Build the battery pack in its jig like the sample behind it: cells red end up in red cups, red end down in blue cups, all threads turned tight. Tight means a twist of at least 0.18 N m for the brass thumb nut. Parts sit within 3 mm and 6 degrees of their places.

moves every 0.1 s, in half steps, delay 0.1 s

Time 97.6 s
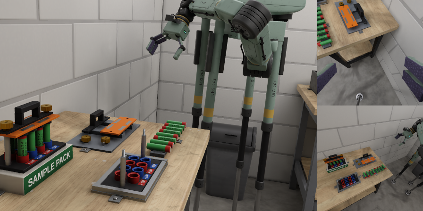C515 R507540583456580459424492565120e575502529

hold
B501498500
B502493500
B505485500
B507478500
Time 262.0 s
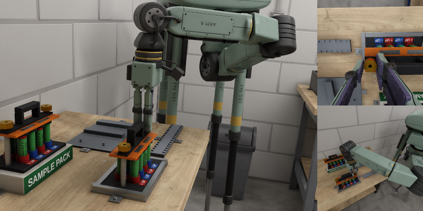C515 R498566448500600500473500404025e582512481

hold
R500500502500500500490
R500500502500530500500
R500500502500574500500e499524490
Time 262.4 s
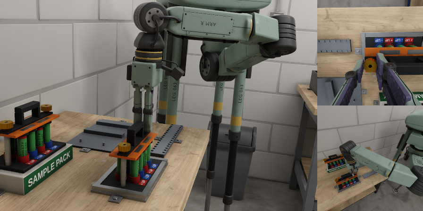C515 R498566448500600500471500404024e582512481

R500500502500604500500
R500500502500612500500
R500500502500612500500
R500500502500614500500
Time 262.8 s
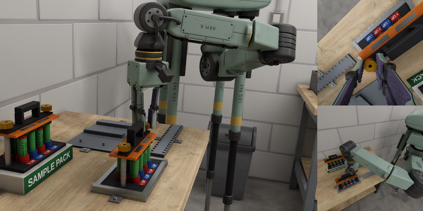C515 R498566448500600500413500450024e582517479

R500500502500614500500
R500500502500614500500
R500500502500614500500
R500500502500612500500e496502498
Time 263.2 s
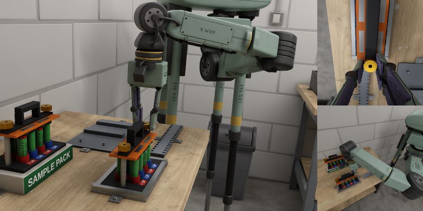C515 R498566447500600500405500532024e581522478

R500500502500612500500
R500500502500612500500
R500500502500616498500e498496500
R500500502500614498500e500486504
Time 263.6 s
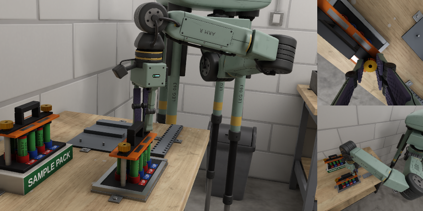C515 R498566447500600500460500592024e581524477

R500500502500614500500
R500500502500612500500
R500500502500614500500e500492502
R500500502500612500500
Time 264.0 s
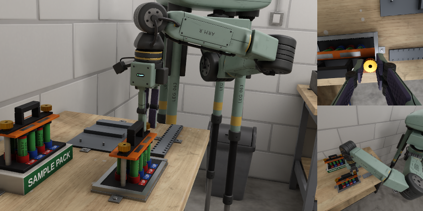C515 R498566447500600500542500591024e581524477

R500500502500614500500
R500500502500614500500e496508496
R500500502500612500500e502488504
R500500502500612500500
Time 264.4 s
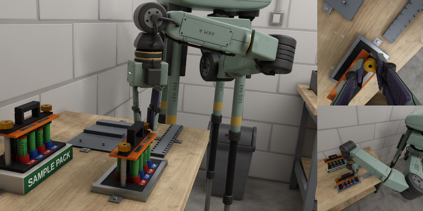C515 R498566448500600500596500528024e581524477

R500500502500612500500
R500500502500612500500e500500500
R500500502500612500500e502486504
R500500502500612500500
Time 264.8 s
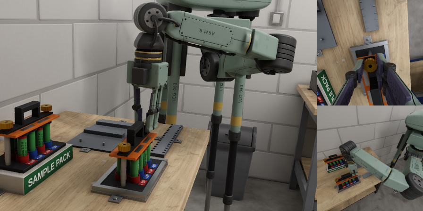C515 R498566448500600500585500447024e581523477

R500500502500584500500
R500500502500538500500
hold
hold
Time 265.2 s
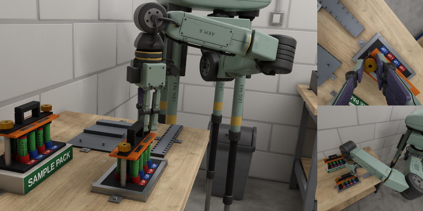C515 R498566448500600500550500413024e581524477

R500500502500498500510
R500500502500498500506
hold
R500500498500500500500
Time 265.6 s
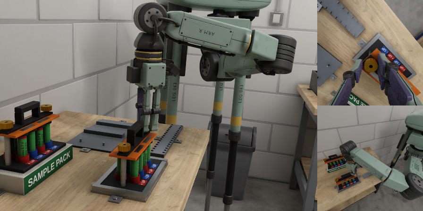C515 R498566448500600500550500414030e581524477

R500502498500490500500
R500502500500448500500
R500500500500408500500
R500498500500390500500
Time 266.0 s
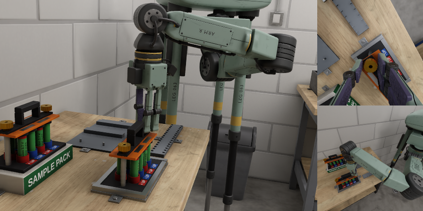C515 R498566448500600500571500429030e581523477

R500498500500386500500
R500500500500388500500
R500500498500386500500
R500500498500386500500
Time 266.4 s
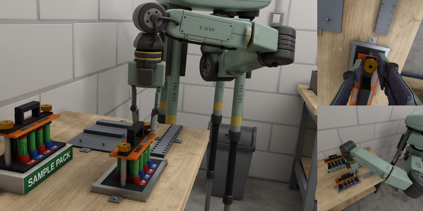C515 R498566448500600500600500506030e581518479

R500500498500386500500e499466512
R500500500500388500500e503472512
R500498500498388502500e504498502
R500500500500388500500
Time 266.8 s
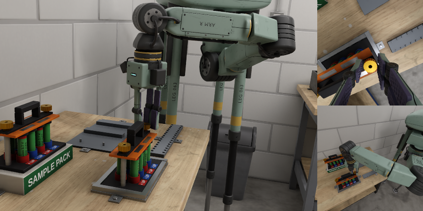C515 R498566448500600500561500579030e581512481

R502500500500388500500e500504498
R500498500500388500500e500504498
R500500500500388500500
R500502500500388500500e502504500
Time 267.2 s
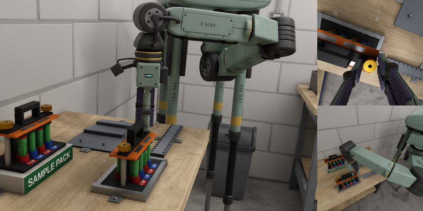C515 R498566447500600500481500598030e581513481

R500500502498388500500
R500502500500388500500e502502500
R500498500500384500500e502506498
R500500500500386500500
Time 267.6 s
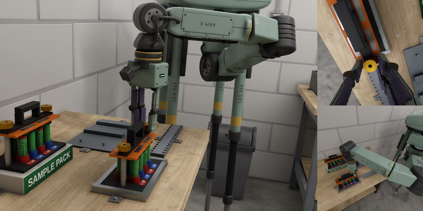C515 R498566448500600500414500551030e581512481

R500500500500386500500e502504500
R500498502500386500500
R500500500500388500500e502500500
R500500500500388500500e502508496
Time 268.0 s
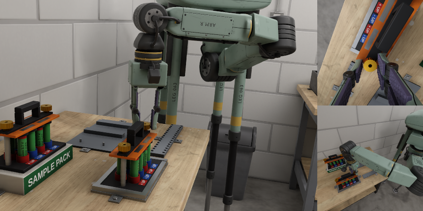C515 R498566448500600500405500468030e581512481

R500502500500386500500
R500502500500388500500e500496502
R500498502500400500500e502504500
R500500500500442500500
